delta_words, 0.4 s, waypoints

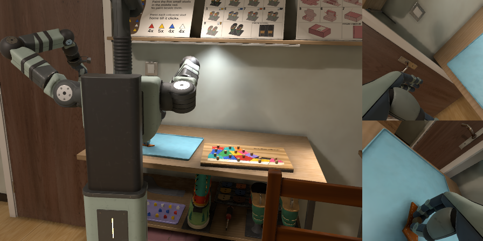R -174 561 1605, 0 100 -1, -63 1 78, 7, tips 12 28 104, 20 47 106, 5 48 105, -9 34 55. L -480 248 1571, 0 100 0, -6 0 -100, 81, tips 13 10 103, 18 -89 104, 3 -89 105, -11 -90 102. Base. Camera 1364, 0 26 96, 100 -2 0

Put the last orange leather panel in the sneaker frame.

R up 14 close 7t500505499i499498499m500500500r500501498 L tipaway 0 B500500500
